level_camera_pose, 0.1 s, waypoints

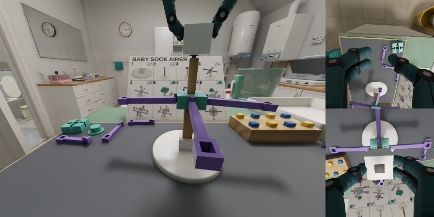R 59 -66 224, 0 100 1, -99 0 14, 38, tips 0 -28 145, 12 27 146, -12 27 146. L -379 -100 229, 0 100 0, 0 0 100, 28, tips 0 23 145, 12 -22 147, -12 -22 146. Base. Head 0 20. Camera 212, 0 34 94, 100 0 0
R515484306500600501401500514038t500500500i500500500m500500500 L405475307500600500500500600028t500500500i500500500m500500500 B500500500 E500500

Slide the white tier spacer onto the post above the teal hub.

R515486306500600500401500514024t500523492i500481494m500481494 L405475307500600500501500600027 E501500
